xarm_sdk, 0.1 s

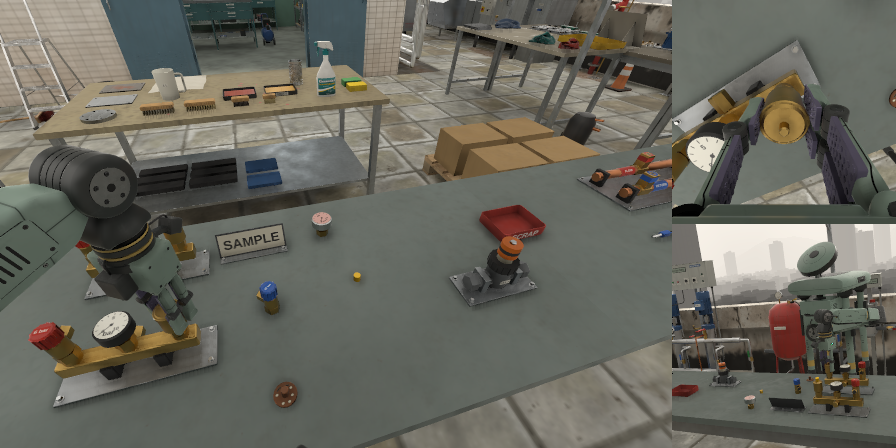R 548 216 119, 1 0 -100, -37 -93 0, 37. Base. Head -7 40. Camera 240 -11 538, 76 -10 -65, -13 -99 0
arm.set_servo_cartesian([548.2, 215.7, 119.3, 180.0, -0.4, -21.7])
arm.set_gripper_position(259)
base.move(0.0, 0.0, 0.0)
head.move(-7.2, 40.2)

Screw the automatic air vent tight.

arm.set_servo_cartesian([547.4, 217.0, 119.4, 180.1, 0.0, -49.2])
arm.set_gripper_position(191)
base.move(0.0, 0.2, 0.0)
head.move(-7.1, 40.2)
